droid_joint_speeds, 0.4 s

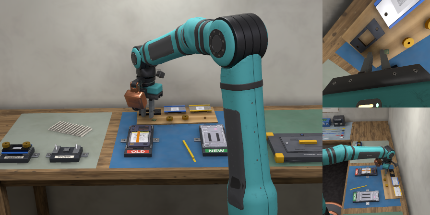R joints 0 7 107 0 66 -127, 699 0 25, 0 0 -100, -80 -60 0, 22. Camera -651 640 696, 81 -42 -40, -47 -88 -2

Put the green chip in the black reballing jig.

[0.04, -0.10, 0.06, 0.00, 0.04, -0.04, 0.80]
